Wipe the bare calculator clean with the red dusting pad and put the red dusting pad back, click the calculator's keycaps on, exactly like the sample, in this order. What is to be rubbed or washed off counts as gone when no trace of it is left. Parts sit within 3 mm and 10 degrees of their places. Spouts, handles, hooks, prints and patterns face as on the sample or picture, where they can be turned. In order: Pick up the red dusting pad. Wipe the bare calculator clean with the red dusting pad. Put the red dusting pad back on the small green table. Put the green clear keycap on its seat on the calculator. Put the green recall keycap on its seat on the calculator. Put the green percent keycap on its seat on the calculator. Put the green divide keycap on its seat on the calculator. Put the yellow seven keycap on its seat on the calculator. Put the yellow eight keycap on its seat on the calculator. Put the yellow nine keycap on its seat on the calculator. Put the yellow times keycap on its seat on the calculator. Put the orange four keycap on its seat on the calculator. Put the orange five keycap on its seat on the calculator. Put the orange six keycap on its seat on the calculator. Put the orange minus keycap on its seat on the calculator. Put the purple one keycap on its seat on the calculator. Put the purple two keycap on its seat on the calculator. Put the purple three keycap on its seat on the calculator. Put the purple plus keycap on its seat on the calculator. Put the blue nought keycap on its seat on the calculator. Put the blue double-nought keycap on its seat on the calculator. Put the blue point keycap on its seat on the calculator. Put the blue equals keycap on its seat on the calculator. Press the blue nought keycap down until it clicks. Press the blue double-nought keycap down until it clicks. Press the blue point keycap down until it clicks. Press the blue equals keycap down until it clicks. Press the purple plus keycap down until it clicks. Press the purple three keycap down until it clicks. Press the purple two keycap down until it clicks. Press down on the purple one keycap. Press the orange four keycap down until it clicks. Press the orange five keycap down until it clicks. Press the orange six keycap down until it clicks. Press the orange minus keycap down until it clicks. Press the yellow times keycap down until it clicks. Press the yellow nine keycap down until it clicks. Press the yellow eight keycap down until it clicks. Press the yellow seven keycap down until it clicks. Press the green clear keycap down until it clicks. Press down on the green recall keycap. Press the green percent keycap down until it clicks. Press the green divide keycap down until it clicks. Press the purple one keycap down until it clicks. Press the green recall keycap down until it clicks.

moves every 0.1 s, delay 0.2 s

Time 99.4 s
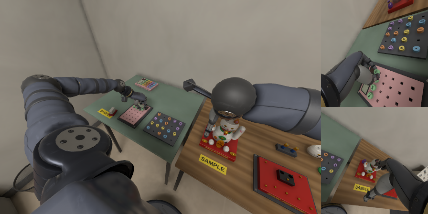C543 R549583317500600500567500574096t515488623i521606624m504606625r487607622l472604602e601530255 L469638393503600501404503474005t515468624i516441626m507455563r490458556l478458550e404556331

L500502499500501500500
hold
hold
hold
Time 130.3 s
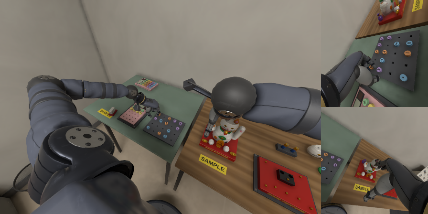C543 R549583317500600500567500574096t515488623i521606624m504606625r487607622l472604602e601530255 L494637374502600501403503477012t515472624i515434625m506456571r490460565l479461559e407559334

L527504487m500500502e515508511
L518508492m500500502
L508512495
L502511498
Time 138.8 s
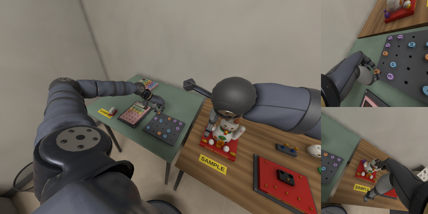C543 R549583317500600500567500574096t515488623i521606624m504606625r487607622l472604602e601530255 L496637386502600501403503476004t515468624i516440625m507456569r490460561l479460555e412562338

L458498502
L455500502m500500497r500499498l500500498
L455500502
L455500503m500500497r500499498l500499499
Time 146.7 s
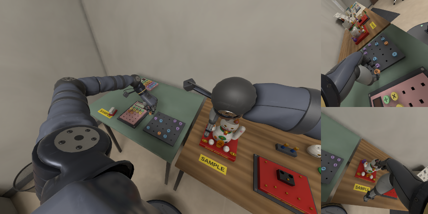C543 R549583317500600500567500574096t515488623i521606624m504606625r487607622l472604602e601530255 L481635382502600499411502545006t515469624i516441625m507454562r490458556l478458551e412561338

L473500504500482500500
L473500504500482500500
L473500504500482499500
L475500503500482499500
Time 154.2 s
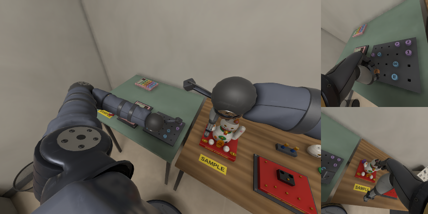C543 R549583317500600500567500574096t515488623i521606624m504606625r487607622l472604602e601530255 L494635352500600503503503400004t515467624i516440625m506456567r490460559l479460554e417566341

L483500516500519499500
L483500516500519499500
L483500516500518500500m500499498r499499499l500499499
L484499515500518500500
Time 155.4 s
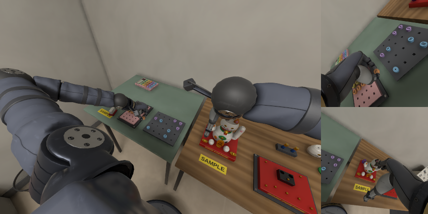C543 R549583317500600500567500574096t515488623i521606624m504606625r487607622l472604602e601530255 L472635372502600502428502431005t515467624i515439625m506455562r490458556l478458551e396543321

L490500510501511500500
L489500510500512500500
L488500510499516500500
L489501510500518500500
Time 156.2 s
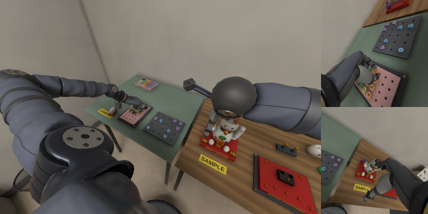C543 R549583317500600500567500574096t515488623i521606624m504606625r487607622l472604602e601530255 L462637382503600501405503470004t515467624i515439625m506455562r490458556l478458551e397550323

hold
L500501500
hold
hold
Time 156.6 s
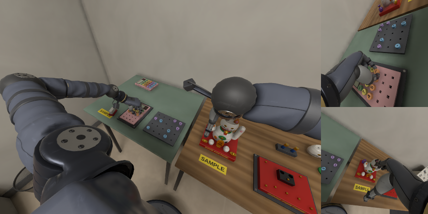C543 R549583317500600500567500574096t515488623i521606624m504606625r487607622l472604602e601530255 L462639382503600501403503475004t515467624i515439625m506455562r490458556l478458551e397551324

L500501499
L501502499
L501503499
L500505500
hold
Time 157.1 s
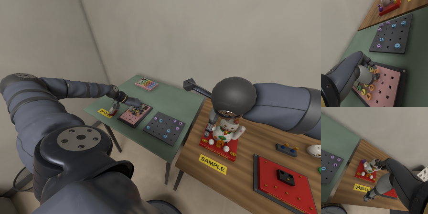C543 R549583317500600500567500574096t515488623i521606624m504606625r487607622l472604602e601530255 L462640382503600501403503475004t515467624i515439625m506455562r490458556l478458551e398551324

hold
hold
L500501499t501490497i502511497
L500502500t500496499i500504499
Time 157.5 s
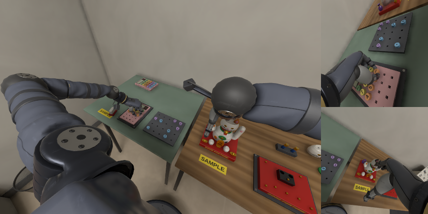C543 R549583317500600500567500574096t515488623i521606624m504606625r487607622l472604602e601530255 L462641382503600501403503475004t515467624i515439625m506455562r490458556l478458551e398551325

Lt500501500i500499500
L500499499t500502500i500498500
L500495499t500503500i500497500
L502491499t500504500i500497500
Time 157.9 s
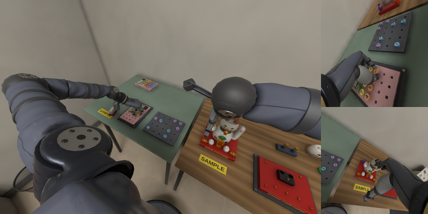C543 R549583317500600500567500574096t515488623i521606624m504606625r487607622l472604602e601530255 L462642382503600501403503475007t515469624i515437626m506455562r490458556l478458551e398551325

L508489497m500500501r500500501
L516490494m500500502r500502503l500502504
L529494488500501500500m500501507r500502506l500501504
L540498484m500501505r500501504l501503504
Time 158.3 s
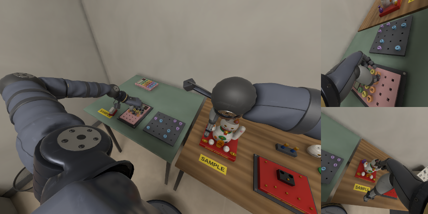C543 R549583317500600500567500574096t515488623i521606624m504606625r487607622l472604602e601530255 L465638381503600501403503475012t515472624i515434626m506455563r490458557l478459552e397550324

L544499483m500501507r500500503l501502503
L545500483m500500505r500500502l501501503
L545500482m500500505
L544500482m500500502r500500502
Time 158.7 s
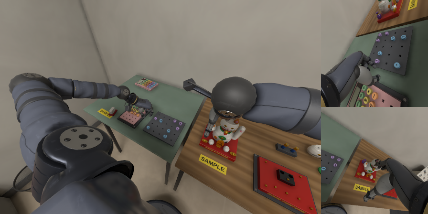C543 R549583317500600500567500574096t515488623i521606624m504606625r487607622l472604602e601530255 L484637374503600501403503476012t515472624i515434626m506457571r490459562l479462557e401554329

L544499482m500500502r500500502l500500502
L545499483r500500502
L544500483r500500502
L543500483
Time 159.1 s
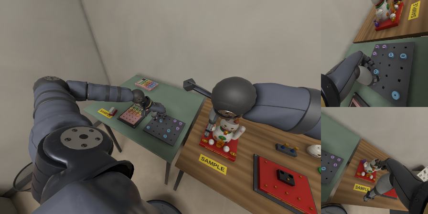C543 R549583317500600500567500574096t515488623i521606624m504606625r487607622l472604602e601530255 L504637366503600501403503476012t515473624i515434626m506457574r490459564l478461559e409561336

L541499484
L537500485e527513515
L528504489
L518508493
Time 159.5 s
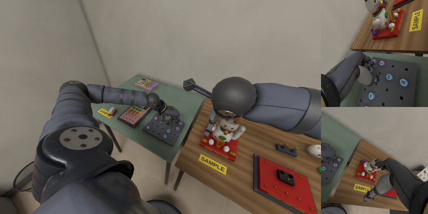C543 R549583317500600500567500574096t515488623i521606624m504606625r487607622l472604602e601530255 L522637359503600501403503476012t515473624i515434626m506457574r490459566l478461560e421568343

L509511496
L503511498
L500510499
L499508500
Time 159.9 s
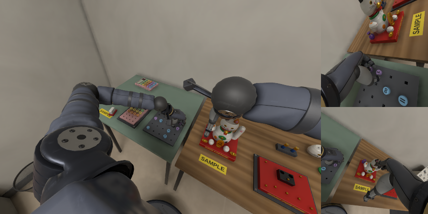C543 R549583317500600500567500574096t515488623i521606624m504606625r487607622l472604602e601530255 L527641357503600501403503476012t515473624i515434626m506457574r490459566l478461560e426572345

L500505500
L500502500
hold
hold
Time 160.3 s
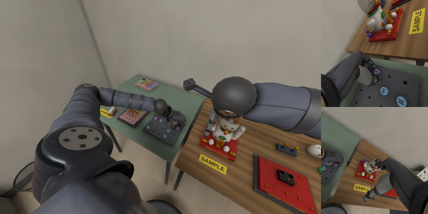C543 R549583317500600500567500574096t515488623i521606624m504606625r487607622l472604602e601530255 L527643357503600501403503476012t515473624i515434626m506457574r490459566l478461560e426572345

Lt500495500i500506500
L499501500500499500500
Lt500495500i500506500
Lt500495500i501506500
Lt500498499i500503499
L500500500t501493498i501508497m500500499r500500499l500499499
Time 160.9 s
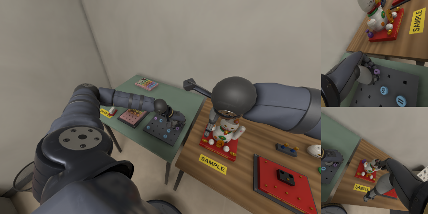C543 R549583317500600500567500574096t515488623i521606624m504606625r487607622l472604602e601530255 L527643357503600501403503475007t515470625i515439626m506457574r490459566l478461560e426572345

L500496500t501488496i502513495m500500497r500500497l501500497
L500491500t502485495i503515494
L500487499i502514495m500500497r500500497l501499497
L498486500i502514495m500500497r500500497l501499497
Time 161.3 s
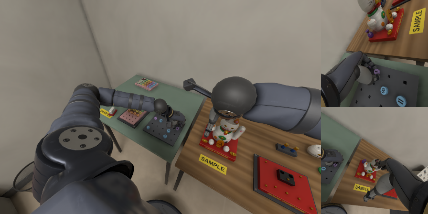C543 R549583317500600500567500574096t515488623i521606624m504606625r487607622l472604602e601530255 L527642357503600501403503475005t515469624i516441625m506457572r490459564l479461558e425572345

L489486504m500500497
L477488509m500500497r500500497l500500498
L463493513
L454498515t501486496m500500497r500499497l500500498
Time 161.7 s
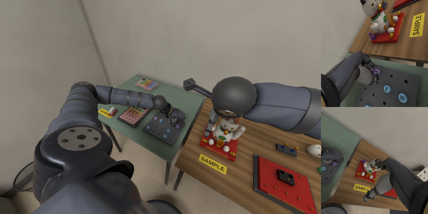C543 R549583317500600500567500574096t515488623i521606624m504606625r487607622l472604602e601530255 L523636358503600501403503475005t515468624i516441625m507456569r490460560l479460555e420568343

L450500517
L450500518
L451500517m500500497r499499498l500499499
L451500517
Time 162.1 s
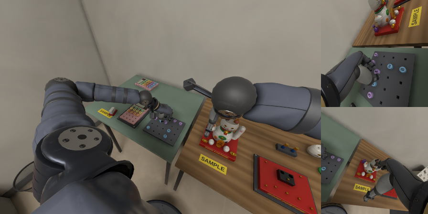C543 R549583317500600500567500574096t515488623i521606624m504606625r487607622l472604602e601530255 L503635365503600501403503475005t515469624i516441625m507456566r490459558l479460553e407558334

L451500518
L451500517m500499499r500499499l500499499
L451500517
L451500517
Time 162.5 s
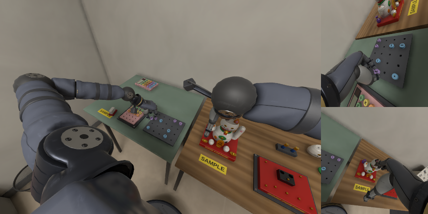C543 R549583317500600500567500574096t515488623i521606624m504606625r487607622l472604602e601530255 L481635373503600501403503475005t515469624i516441625m507456563r490458556l478459552e399550326

L451499518
L451500517e491500488
L454500516e494502492
L459500515
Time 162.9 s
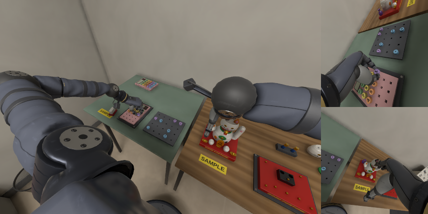C543 R549583317500600500567500574096t515488623i521606624m504606625r487607622l472604602e601530255 L459635380503600501403503475005t515469624i516441625m507455563r490457556l478458551e395548320

L470505511
L481508507
L490509503500501501500
L496508501
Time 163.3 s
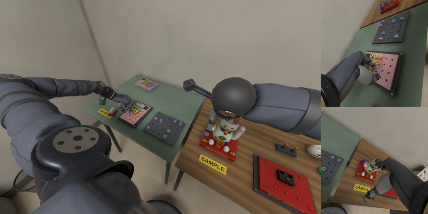C543 R549583317500600500567500574096t515488623i521606624m504606625r487607622l472604602e601530255 L443637386503600501403503475005t515469624i516441625m507455563r490457556l478458551e394549320

L500505500
L501502500
hold
hold
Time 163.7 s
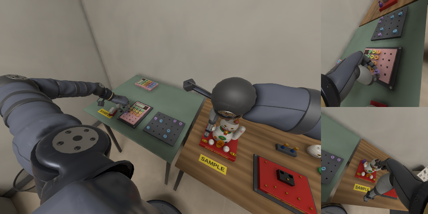C543 R549583317500600500567500574096t515488623i521606624m504606625r487607622l472604602e601530255 L441640387503600501403503476005t515469624i516441625m507455563r490457556l478458551e395550321

L501500500
L502500501
L502502501
L501505500
hold
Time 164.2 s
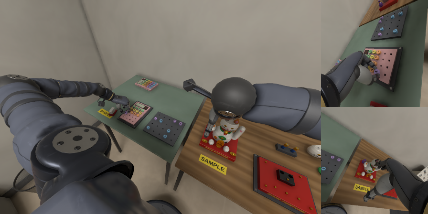C543 R549583317500600500567500574096t515488623i521606624m504606625r487607622l472604602e601530255 L442640387502600501403503476005t515469624i516441625m507455563r490457556l478458551e395550321

hold
hold
L500501500t501493498i501507498
L500502500t500501500i500501500
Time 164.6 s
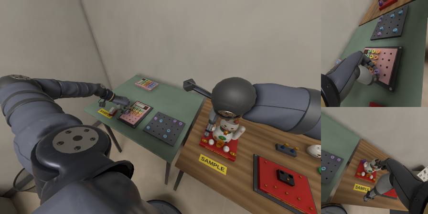C543 R549583317500600500567500574096t515488623i521606624m504606625r487607622l472604602e601530255 L442641387502600501403503476005t515469624i516441625m507455563r490457556l478458551e396551322

Lt500502500i500499500
L500499500t500503500i500497500
L500495500t500503500i500496500
L501490499
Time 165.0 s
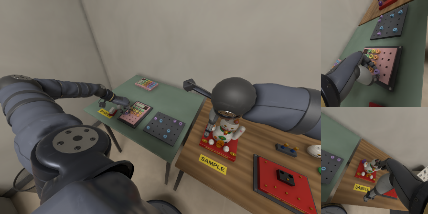C543 R549583317500600500567500574096t515488623i521606624m504606625r487607622l472604602e601530255 L442642387502600501403503476008t515471624i516440626m507455563r490457556l478458551e396551322

L510489497t500501500i499496500m500500502r500502502l500501501
L523490494m500500504r500502506l501502505
L541494490m500503506r500500505l500501504
L556498487m499501507r500501504l500501503
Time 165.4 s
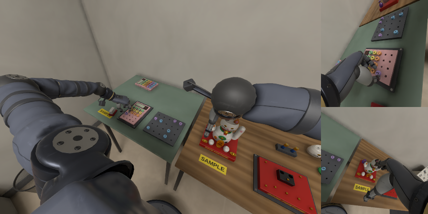C543 R549583317500600500567500574096t515488623i521606624m504606625r487607622l472604602e601530255 L445638386502600501403503476013t515473624i515435626m507455564r490459557l478459552e395550321

L562500486m499499504r500500502l500500502
L562500486m500499504r500500502
L562499486r500500502l501500502
L562499485m500500502r500500502
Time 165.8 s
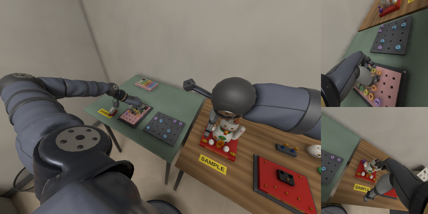C543 R549583317500600500567500574096t515488623i521606624m504606625r487607622l472604602e601530255 L469637381502600501403502476013t515473624i515433626m506456571r490459562l478460556e399552327

L562500485m500500502r500500502l500500502
L562500486r500500502l500500502
L562499486
L561499486
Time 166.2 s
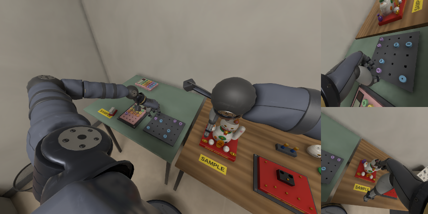C543 R549583317500600500567500574096t515488623i521606624m504606625r487607622l472604602e601530255 L497637374502600501403502476013t515473624i515433626m506457573r490459564l478460558e409560336

L557499487r500500501l501501501e538517522
L551500488e538514519
L538504491
L524509494
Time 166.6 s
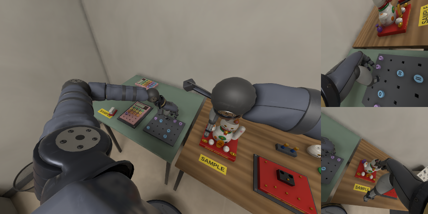C543 R549583317500600500567500574096t515488623i521606624m504606625r487607622l472604602e601530255 L523637368502600501403502476013t515473624i515433626m507457574r490459566l479461560e426568346

L512511497
L504511498
L501510500
L500508500
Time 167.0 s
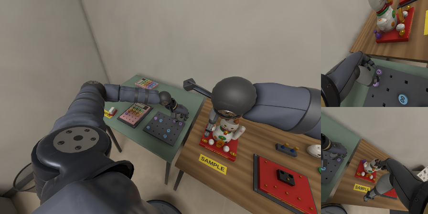C543 R549583317500600500567500574096t515488623i521606624m504606625r487607622l472604602e601530255 L533640366502600501403502476013t515473624i515433626m507457574r490459566l479461560e432572348

L500505500500501500500
hold
hold
hold
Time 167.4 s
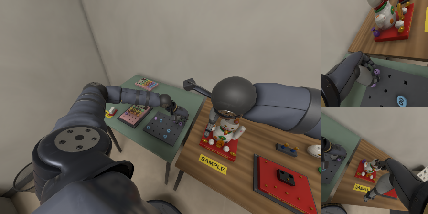C543 R549583317500600500567500574096t515488623i521606624m504606625r487607622l472604602e601530255 L533643366502600501403503477013t515473624i515433626m507457574r490459566l479461560e433573348

L499500499500499500500t501496500i501506500
hold
L500500499500499500500t500496500i500506500
Lt500496500i500506500
Lt500501500i500502499
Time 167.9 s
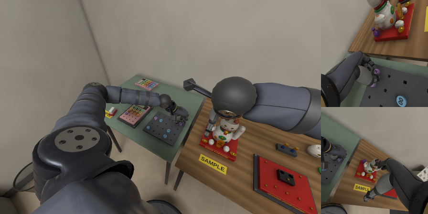C543 R549583317500600500567500574096t515488623i521606624m504606625r487607622l472604602e601530255 L532643366502600501403503476008t515470624i516438626m507457574r490459566l479461560e432573348

L500499500t501495499i501506498r500500499l500500499
L500495500t501490497i502511496m500500497r500500497l500500497
L500490499t501485495i502514495l501500497
L500487499m500500497r500500497
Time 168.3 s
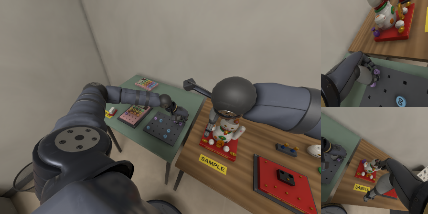C543 R549583317500600500567500574096t515488623i521606624m504606625r487607622l472604602e601530255 L533643366502600501403502475006t515470624i516440625m507456574r490459566l479461560e432573348

L498487500m500500497r500500497l501499497
L489487503i502514495m500500497
L476488505m500500497r500500497
L463493507m500500497r500500497l500500498
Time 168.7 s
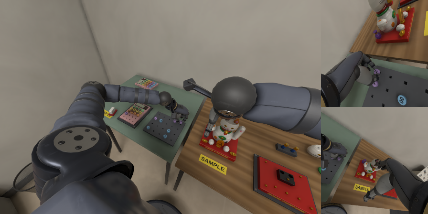C543 R549583317500600500567500574096t515488623i521606624m504606625r487607622l472604602e601530255 L532638366503600501403503475005t515468624i516441625m507456570r490460562l479461556e429570347

L454498509
L450499510t502486496m500500497r500499497l500500498
L450500510
L451500510m500500497l500499498
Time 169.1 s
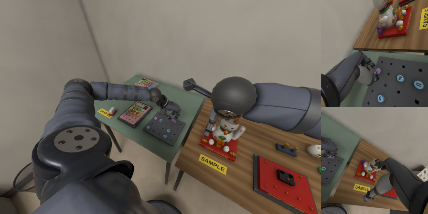C543 R549583317500600500567500574096t515488623i521606624m504606625r487607622l472604602e601530255 L515635370503600501403503475005t515469624i516441625m507456567r490460559l479460553e415563340

L451500510
L451500510m500499498r499499499
L450501510
L451500510r499499499l500499499
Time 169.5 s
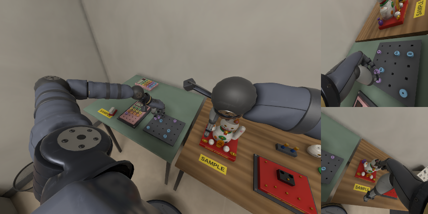C543 R549583317500600500567500574096t515488623i521606624m504606625r487607622l472604602e601530255 L492635374503600501403503475005t515469624i516441625m507456564r490459557l479460551e403556331

L451500510
L451500510500501500500
L451500510e488496485
L454500509
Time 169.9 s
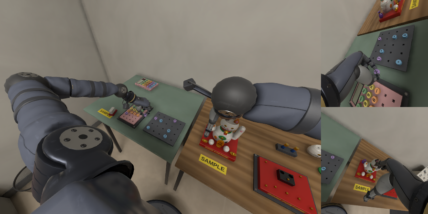C543 R549583317500600500567500574096t515488623i521606624m504606625r487607622l472604602e601530255 L470635378503600501403503475005t515469624i516441625m507455563r490458556l478459551e397549324

L459500508
L469504506
L481508505
L491509502
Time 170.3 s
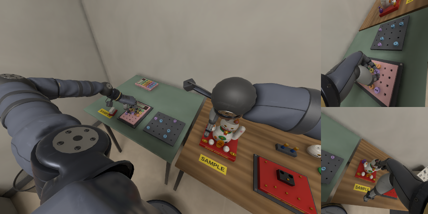C543 R549583317500600500567500574096t515488623i521606624m504606625r487607622l472604602e601530255 L451636382503600501403503475005t515469624i516441625m507455563r490458556l478458551e394549319

L497508501
L499505500
L500502500
hold
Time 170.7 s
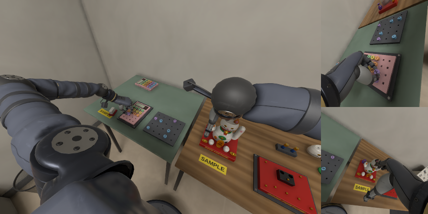C543 R549583317500600500567500574096t515488623i521606624m504606625r487607622l472604602e601530255 L447639383503600501403503476005t515469624i516441625m507455563r490458556l478458551e394550320

hold
L501500500
L501501500
L501504500
L500505500
L500503500
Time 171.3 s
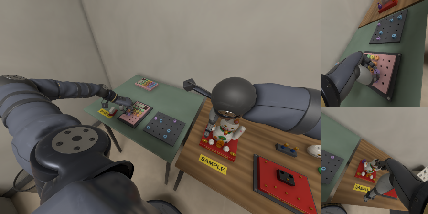C543 R549583317500600500567500574096t515488623i521606624m504606625r487607622l472604602e601530255 L447640383503600501403503476005t515469624i516441625m507455563r490458556l478458551e395550320

hold
hold
hold
L500501500t501493498i501507498
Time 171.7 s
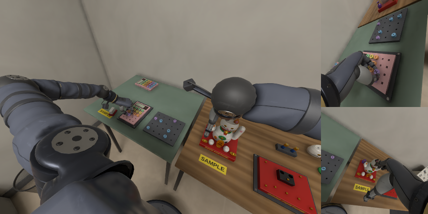C543 R549583317500600500567500574096t515488623i521606624m504606625r487607622l472604602e601530255 L447641383503600501403503476005t515468624i516441625m507455563r490458556l478458551e395550321

L500502500t499500500i500501500
Lt500502500i500499500
Lt500503500i500498500
L500495500t501503500i500497500
L501490499t500502500
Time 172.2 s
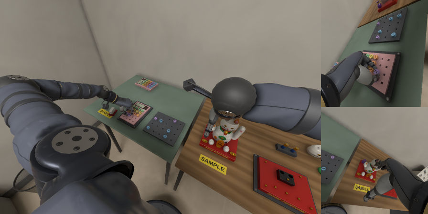C543 R549583317500600500567500574096t515488623i521606624m504606625r487607622l472604602e601530255 L447642383503600501403503476008t515470624i515439626m507455563r490458556l478458551e395550321

L508489498t501500500i499496500m500500502r500501501l500501501
L517490497t500500501m500499504r501503503
L529494496m500500505r500502506l500501504
L539498495i500499500m499501507l501501504
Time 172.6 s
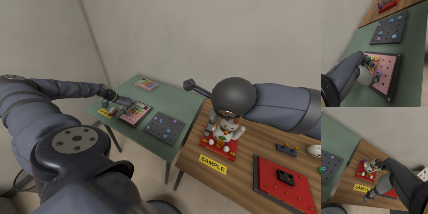C543 R549583317500600500567500574096t515488623i521606624m504606625r487607622l472604602e601530255 L450638383503600501403503476012t515472624i515436626m507455564r490458556l478459551e395549320

L544500494r500500504l501501506
L545499493m499500503
L544499493m500500502r500500502l500501504
L543499494m500500502r500500502l500500502
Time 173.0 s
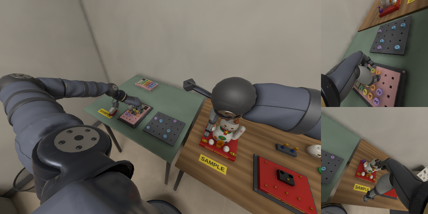C543 R549583317500600500567500574096t515488623i521606624m504606625r487607622l472604602e601530255 L467637381502600501403502476012t515472625i515434626m506456571r490460562l479461556e398552325

L541500494m500501503r500500502
L538501494m500500502r500500502
L528504496
L518507497500501500500
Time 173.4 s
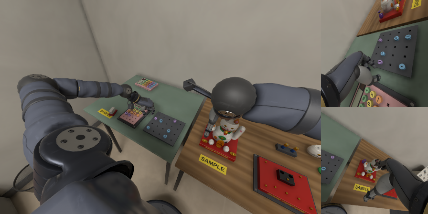C543 R549583317500600500567500574096t515488623i521606624m504606625r487607622l472604602e601530255 L485637378502600501403502476012t515472625i515434626m506457573r490460565l478461559e404556332

L508510498
L503511499
L500510500
L500509500
